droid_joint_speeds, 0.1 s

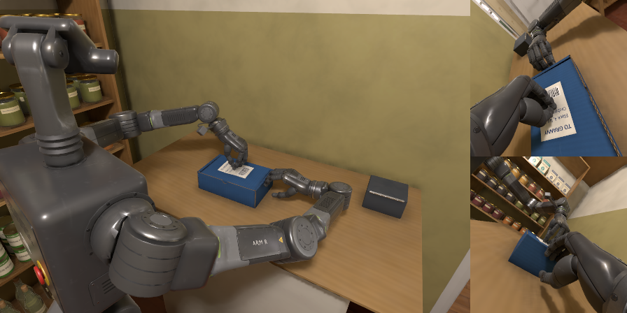R joints 65 18 -39 30 128 -98 -96, 556 -101 914, -15 75 -64, -12 63 77, 31, tips 15 23 124, 21 70 125, 5 69 125, -12 71 121, -28 72 110. L joints 83 31 -73 86 89 -64 -17, 539 51 952, 1 0 -100, -38 93 0, 0, tips 12 -41 122, 22 -45 123, 3 -47 123, -12 -51 122, -28 -53 109. Torso joints 268. Base. Camera -101 -500 1469, 66 57 -49, 66 -75 1

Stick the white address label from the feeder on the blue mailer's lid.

[-0.01, 0.01, 0.00, 0.05, 0.00, 0.02, 0.02, 0.67, 0.000, 0.000, 0.000, 0.000, -0.001, 0.011, -0.002, 0.009, -0.004, 0.000, 0.000, 0.000, 0.000, 0.000, 0.000, 0.06, -0.19, -0.06, -0.14, -0.03, 0.04, 0.06, 1.00, 0.006, -0.016, -0.002, -0.010, 0.016, -0.008, 0.000, 0.000, 0.000, 0.000, 0.000, 0.000, 0.000, 0.000, 0.000, -0.003, 0.000, 0.000, 0.00]
